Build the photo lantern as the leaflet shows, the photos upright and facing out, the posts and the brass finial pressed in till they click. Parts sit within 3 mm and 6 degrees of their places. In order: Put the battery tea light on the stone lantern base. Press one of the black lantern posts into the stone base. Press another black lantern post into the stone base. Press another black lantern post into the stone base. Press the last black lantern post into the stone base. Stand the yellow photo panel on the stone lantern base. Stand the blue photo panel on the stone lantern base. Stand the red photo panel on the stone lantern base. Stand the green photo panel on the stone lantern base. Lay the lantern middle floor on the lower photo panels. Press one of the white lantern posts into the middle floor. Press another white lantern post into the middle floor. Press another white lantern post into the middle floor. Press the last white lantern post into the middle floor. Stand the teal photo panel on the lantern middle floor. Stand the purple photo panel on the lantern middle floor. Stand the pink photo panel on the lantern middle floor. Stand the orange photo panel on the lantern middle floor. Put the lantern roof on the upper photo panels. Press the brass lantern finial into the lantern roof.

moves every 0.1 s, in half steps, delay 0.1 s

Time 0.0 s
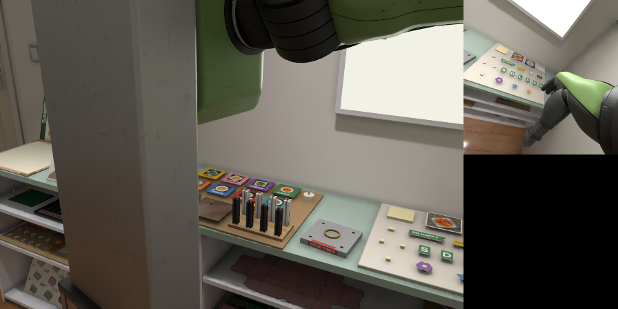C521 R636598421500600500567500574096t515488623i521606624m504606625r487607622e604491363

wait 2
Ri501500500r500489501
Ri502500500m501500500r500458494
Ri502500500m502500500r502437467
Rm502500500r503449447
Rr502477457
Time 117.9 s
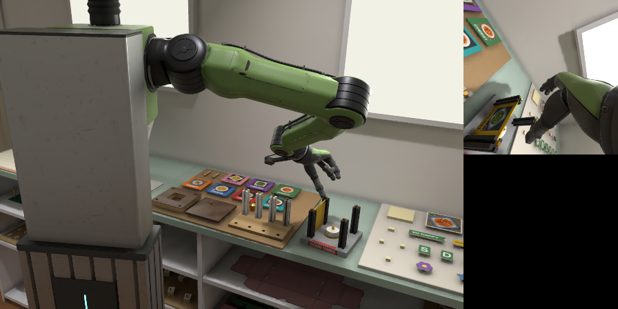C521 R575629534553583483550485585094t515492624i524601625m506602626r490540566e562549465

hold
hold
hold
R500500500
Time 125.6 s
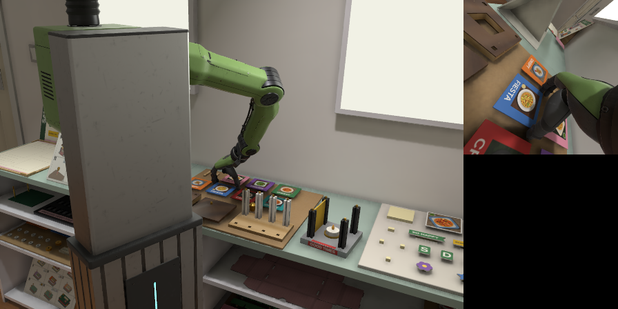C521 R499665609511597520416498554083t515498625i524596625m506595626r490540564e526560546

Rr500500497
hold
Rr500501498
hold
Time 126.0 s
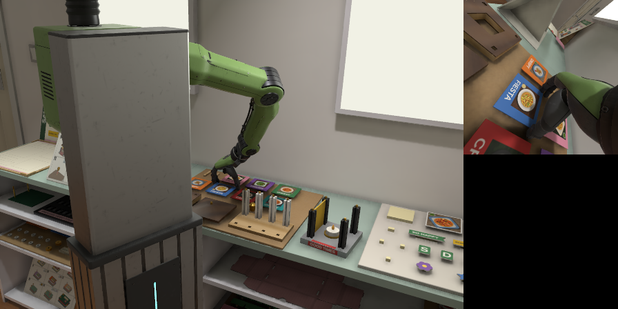C521 R499665609511597520416498554081t515498625i523595625m506593626r490540560e526560546

R500492500495500504500
R501482502489500505500
R499472502484498509500
R492466500480494510500
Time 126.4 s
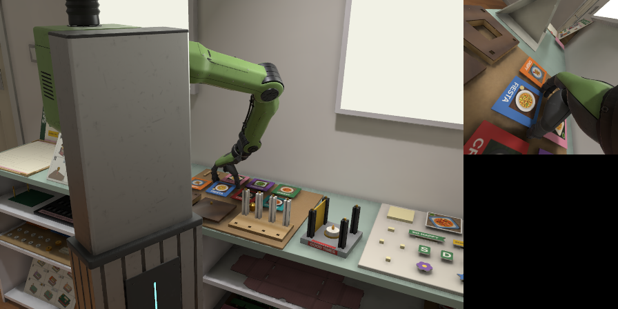C521 R499661609507599513416498554081t515498625i523595625m506593626r490541560e526556550

R465464488481478508500
R432464475485458507500
R405470456489448503500
R392478441492446502500
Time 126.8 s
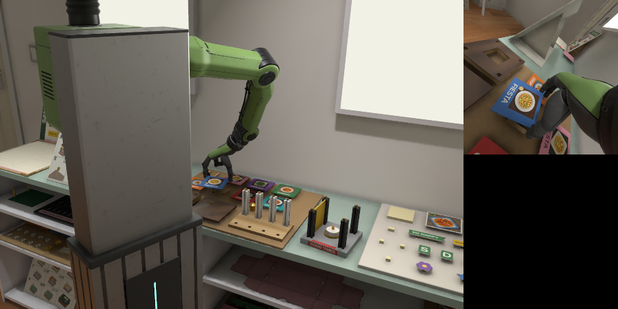C521 R486655603500600502405500531081t515498625i523595625m506593626r490541560e521546560

R392488426498452501500
R399494414504462499500
R408498403506476500500
R418498395507490504500
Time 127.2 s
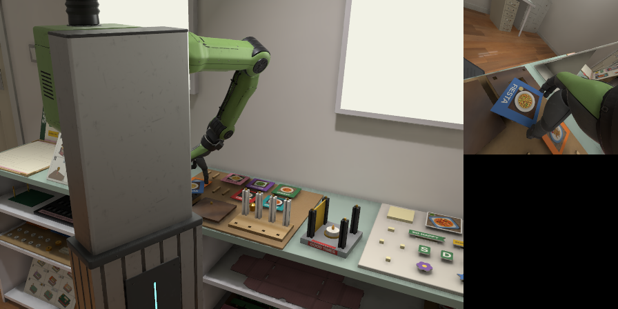C521 R464653586500600504400500503081t515498625i523595625m506593626r490541560e517542565

R430500387508510506500t499505501i500494501r500501499
R446498383506526506500
R464498388504538505500
R479500398499546502500
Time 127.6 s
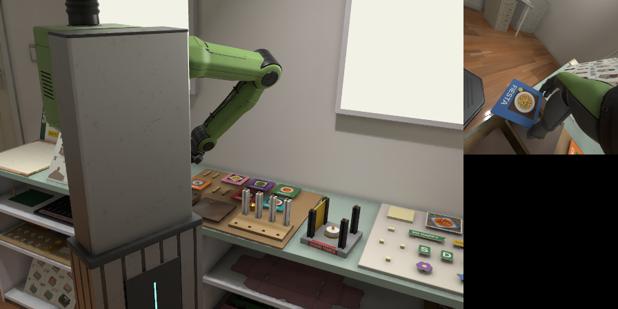C521 R452653562498600509402496518081t514498625i524595625m506593626r490542559e528553547

R489504422494542502500
R494504447494530502500t502506501
R497504476496516501500
R500502494
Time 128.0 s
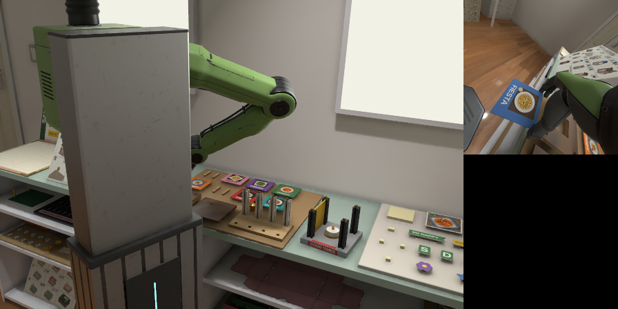C521 R451654549499600507409496540081t514498625i524595625m506593626r490542559e533564527

hold
hold
B500500501
B500500509
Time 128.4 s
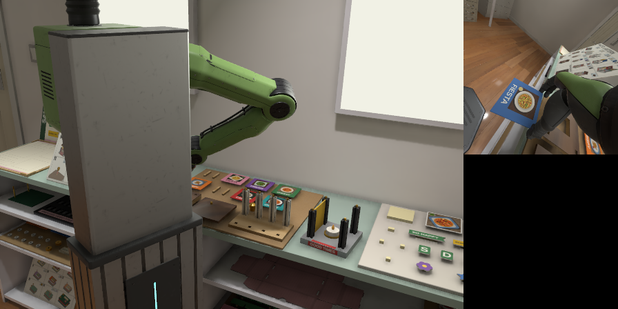C521 R451654549499600506409496541081t515498625i524595625m506593626r490542559e533564525

B500500524
B500500541
B500500555
R498498500 B500500564
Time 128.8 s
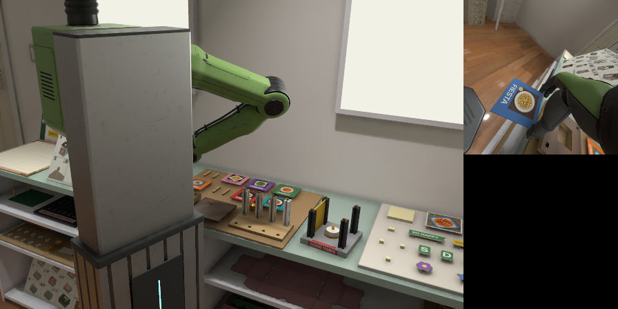C521 R442654551498600506405496531081t515498625i524595625m506593626r490542559e526564535

B500500569
B500500569
B500500564
B500500554
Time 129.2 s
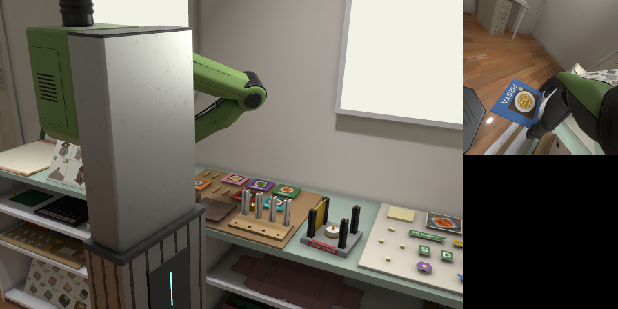C521 R425654550497600505401496511081t515498625i524595625m506593626r490542559e510564552

R500500498 B500500541
B500500526
B502500510
R502500500 B510500501
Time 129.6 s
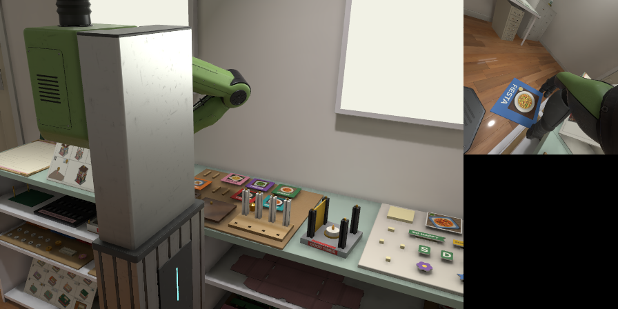C521 R417654549496600505400496503081t515498625i524595625m506593626r490542559e502564558

B524500498
B539500499
B551500499
B557500499
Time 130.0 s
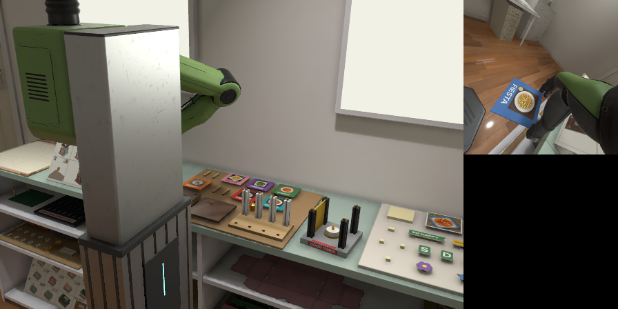C521 R407654554496600505400496503081t515498625i524595625m506593626r490542559e495564562

B559500499
B556500499
B549500500
B538500500
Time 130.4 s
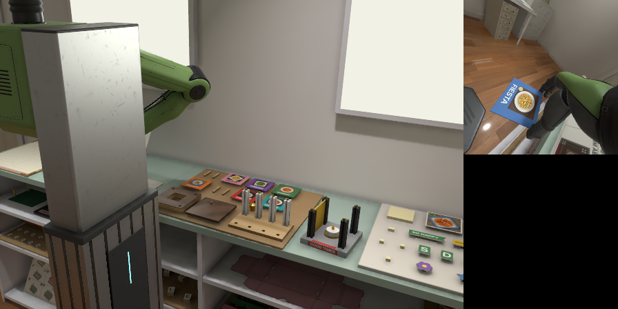C521 R383654566497600505400496503081t515498625i524595625m506593626r490542559e468564574

B524500500
B509500499
B500500495
B498500488
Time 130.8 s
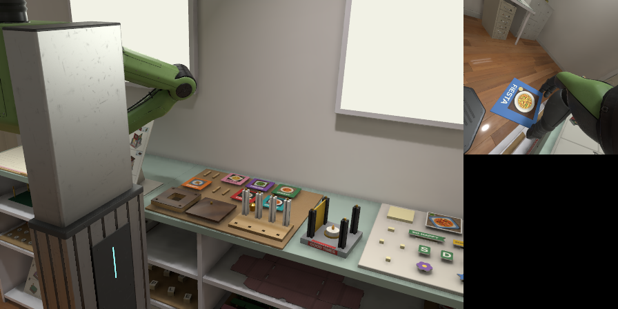C521 R378654569497600505400496504081t515498625i524595625m506593626r490542559e463564577

B499500479
B500500471
B500500464
B500500457
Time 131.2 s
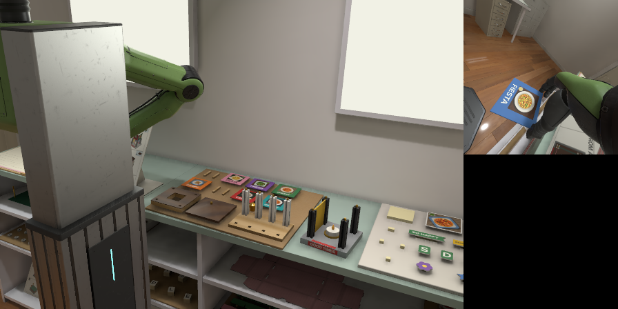C521 R385654570497600505401496511081t515498625i524595625m506593626r490542559e470564571

R502500498 B500500450
B500500443
B500500437
R500500500 B500500433
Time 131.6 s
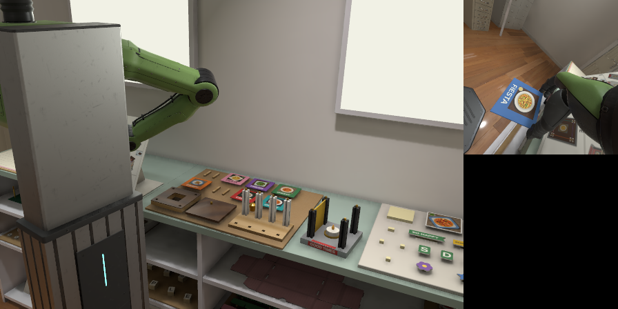C521 R397654570498600506403496525081t515498625i524595625m506593626r490542559e480564561

B500500428
B500500424
B500500421
B500500419
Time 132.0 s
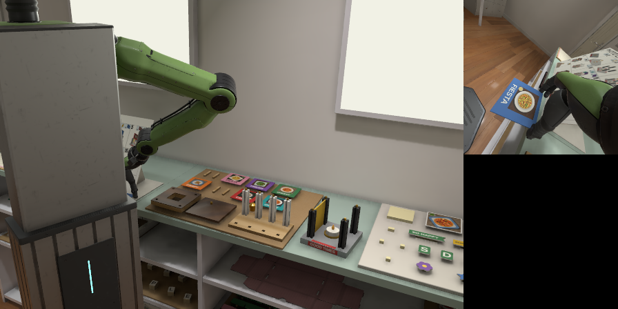C521 R418654567499600506412496548081t515498625i524595625m506593626r490542559e498564536

B500500416
B500500415
B500500415
B500500415
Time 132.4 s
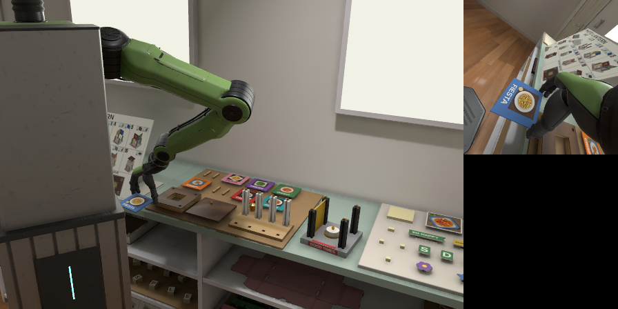C521 R438654559501600506427496568081t515498625i524595625m506593626r490542559e507564509

B500500416
B500500419
B500500422
B500500424
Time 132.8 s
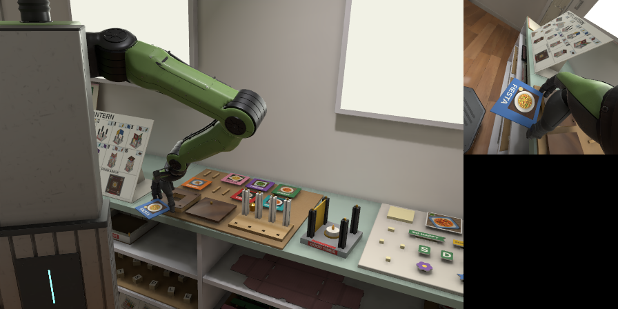C521 R454654546502600506446496584081t515498625i524595625m506593626r490542559e509564481

B500500428
B500500434
B500500439
B500500445
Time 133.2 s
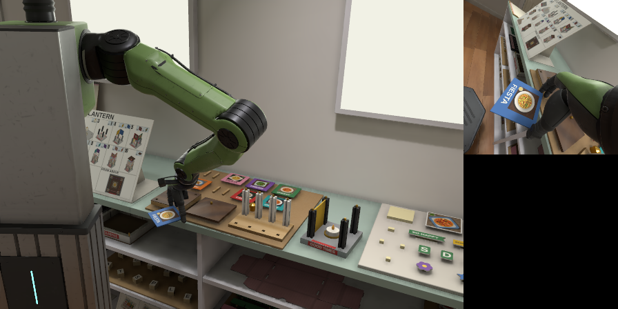C521 R465654533503600505464496593081t515498625i524595625m506593626r490542559e506564458

B500500451
B500500458
B500500465
B500500473
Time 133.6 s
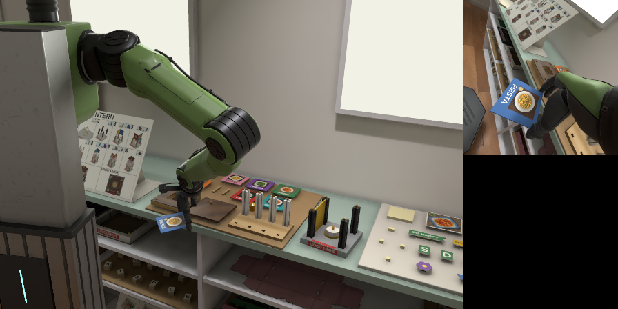C521 R471654524504600505476496597081t515498625i524595625m506593626r490542559e502564444

B500500481
B500500489
R499498502
hold
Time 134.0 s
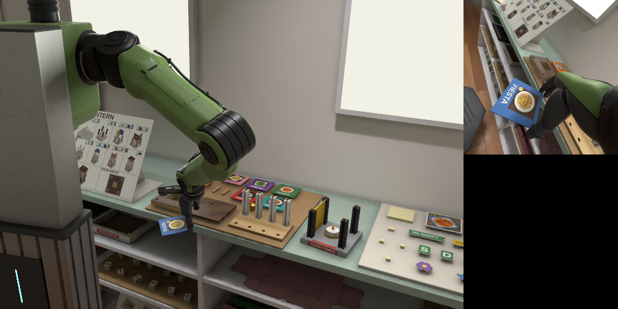C521 R472654521504600505480496598081t515498625i524595625m506593626r490542559e500564440

hold
hold
R513498505494510498500
R530498510487524494500
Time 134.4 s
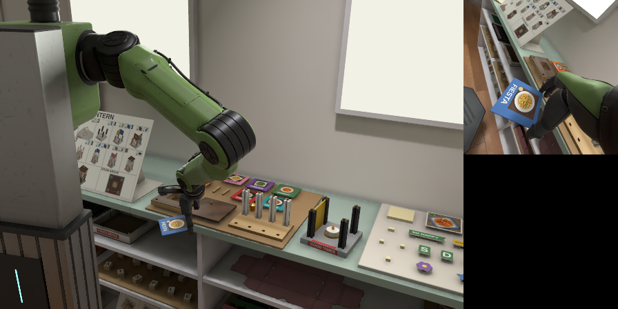C521 R473654521505600503483498598081t515498625i524595625m506593626r490542559e501564440

R550494515484540490500
R563490515483552488500
R570486511484560486500
R572484506488562485500
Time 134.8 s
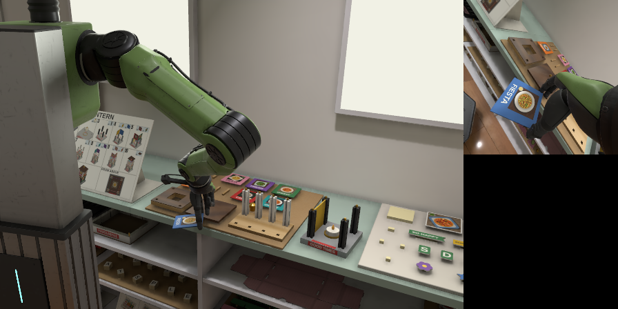C521 R484652523510599490513509599081t515498625i524595625m506593626r490542559e503566444

R573484497493564485500
R575486492495564484500
R576486488496564480500
R580488481495562477500
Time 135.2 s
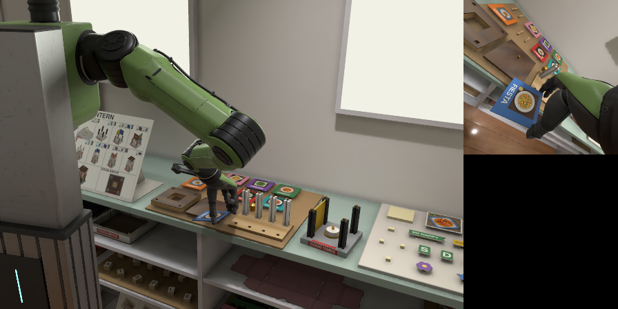C521 R502649522514596478562509578081t515498625i524595625m506593626r490542559e506569449

R586488472494562475500
R590488465491560471500
R597486457484556467500
R604486449476552466500
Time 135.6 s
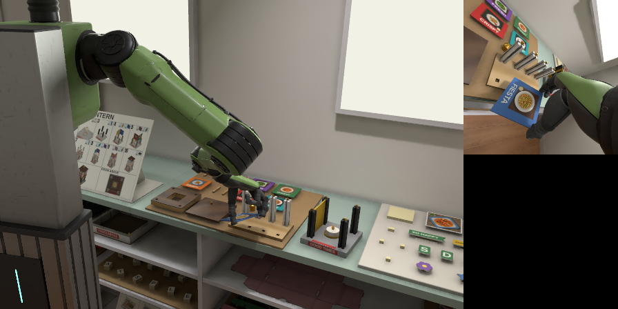C521 R521646514521591464590497544081t515498625i524595625m506593626r490542559e505574453

R607484441469550468500
R608482438464548471500
R607478439459548478500
R605476441460548486500
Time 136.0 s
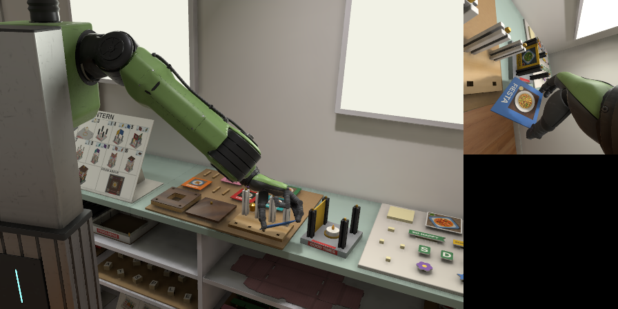C521 R544643501519574435598485512081t515498625i524595625m506593626r490542559e505581461

R597478451467550493500
R586480458475550498500
R570486467487550502500
R558490473494550504500
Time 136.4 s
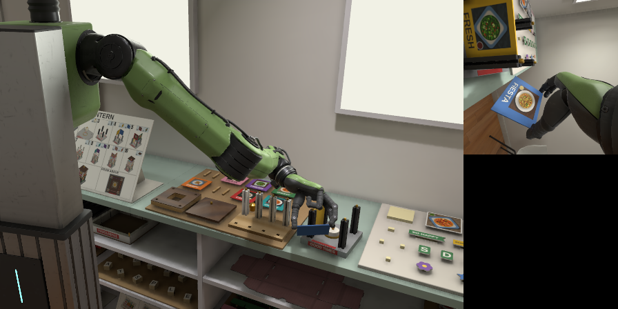C521 R561638492493560421596482478081t515498625i524595625m506593626r490542559e507585476

R546494482502546505500
R538496488506542506500
R532496492513538506500
R528494499516530503500
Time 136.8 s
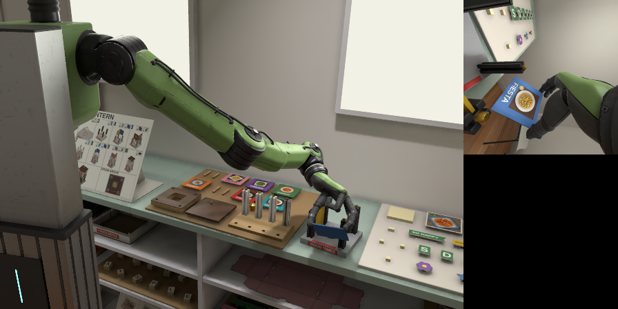C521 R569637489465563431584488447081t515498625i524595625m506593626r490542559e510584493

R525486513515518499500
R523478525512506496500
R519470530511500493500
R519466530508498494500
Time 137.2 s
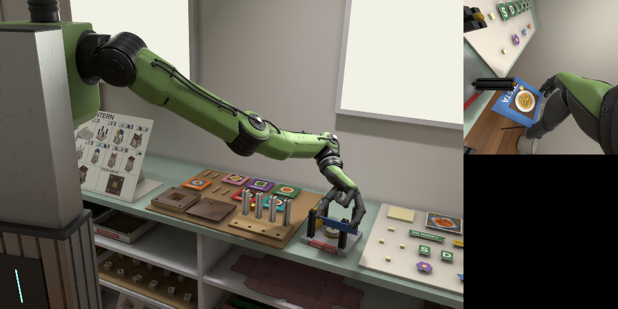C521 R573634493460569440579492439081t515498625i524595625m506593626r490542559e512580499

R521464531511500493500
R524464534513500492500
R527466539517500489500
R529472544518498485500
